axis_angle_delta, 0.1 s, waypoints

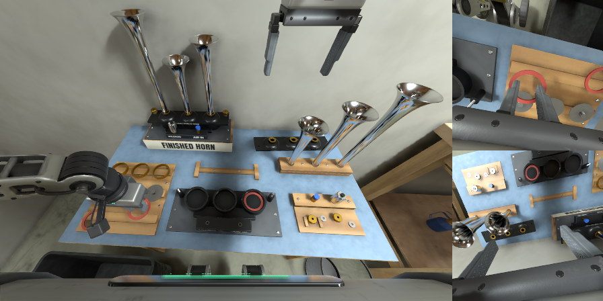R 442 -146 383, 0 0 -100, 0 100 0, 110. L 260 261 68, 0 0 -100, 5 100 0, 28. Base. Head 0 52. Camera 116 0 521, 62 0 -78, 0 -100 0

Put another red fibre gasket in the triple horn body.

right position: 0.0 0.0 0.0
left position: 0.8 -6.2 1.3; rotation: -0.84 0.51 0.16 0.3; gripper: 3.2
base: 0.0 0.0 0.0
head: -0.3 -0.7
